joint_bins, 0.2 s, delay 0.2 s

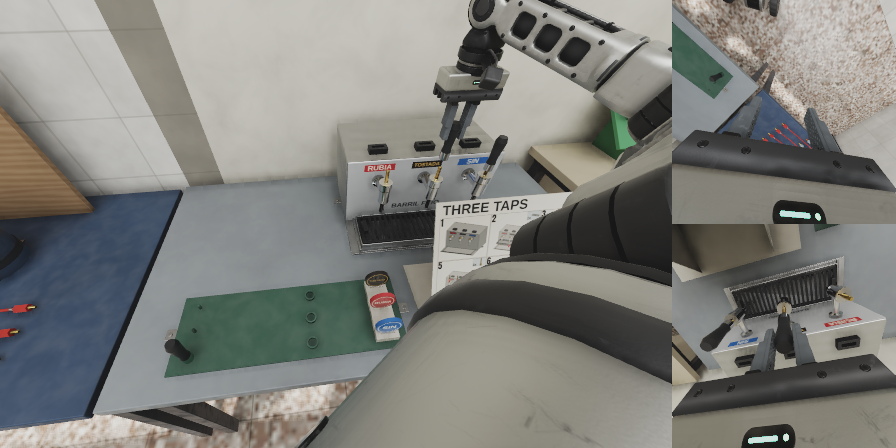R joints 115 94 -103 86 87 -102 27, 325 -580 1065, 0 0 -100, 57 82 0, 23. L joints 116 78 -88 121 110 -111 46, 320 330 1159, 1 0 -100, 0 100 0, 61. Torso joints 469. Base. Head -42 47. Camera 100 -53 1341, 51 -45 -73, -66 -75 0

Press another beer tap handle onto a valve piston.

122 129 124 128 129 138 128 1 128 128 128 128 128 128 128 141 128 128 128 128 128 128
